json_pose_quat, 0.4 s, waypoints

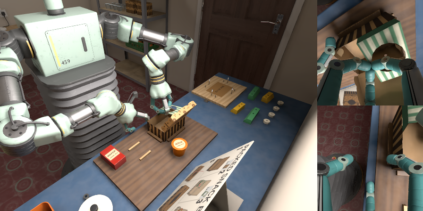R 342 128 53, -10 60 -79, 92 -25 -31, 74, tips 0 -45 147, 38 22 146, -38 23 147. L 437 213 106, 27 1 -96, -12 99 -2, 2, tips 0 11 133, 6 -4 133, -7 -4 133. Base. Camera 922 -250 657, -60 53 -60, 67 75 -1
{"right": {"position": [0.342, 0.128, 0.053], "rotation": [0.292, -0.778, -0.539, -0.138], "gripper": 0.074, "thumb": [0.000, -0.045, 0.147], "index": [0.038, 0.022, 0.146], "middle": [-0.038, 0.023, 0.147]}, "left": {"position": [0.437, 0.213, 0.106], "rotation": [0.137, -0.060, 0.989, -0.003], "gripper": 0.002, "thumb": [0.000, 0.011, 0.133], "index": [0.006, -0.004, 0.133], "middle": [-0.007, -0.004, 0.133]}, "base": [0.000, 0.000, 0.000]}

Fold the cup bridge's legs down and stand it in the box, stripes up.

{"right": {"thumb": [0.000, -0.046, 0.147], "index": [0.039, 0.023, 0.147], "middle": [-0.038, 0.023, 0.146]}, "left": {"position": [0.426, 0.211, 0.093], "rotation": [0.046, -0.060, 0.997, -0.007], "gripper": 0.000, "thumb": [0.000, 0.007, 0.130], "index": [0.001, 0.000, 0.129], "middle": [-0.003, -0.002, 0.130]}}
